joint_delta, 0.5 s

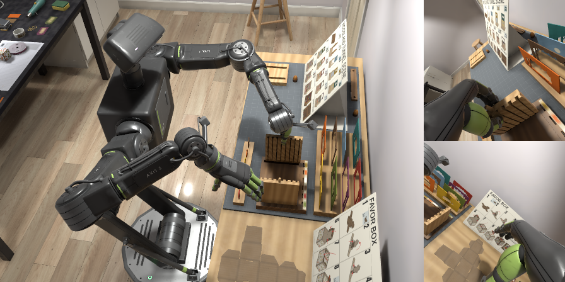R joints 16 114 13 122 104 -70 37, 373 -344 383, 0 0 -100, 100 0 0, 96, tips 15 -12 123, 21 106 124, 4 106 125, -13 107 122, -28 104 102. L joints 99 -1 -107 68 87 -110 151, 512 41 169, 0 0 -100, -7 -100 0, 13, tips 15 -32 124, 24 -60 126, 6 -61 126, -10 -43 56, -22 -42 51. Torso joints 464. Base. Camera 448 -1024 1332, -13 66 -74, 99 11 -7

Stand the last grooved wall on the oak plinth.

R500500500501499500501500 L504501481508519514509487t501488496i499507498m499505498r500500500l500500500 B500500500
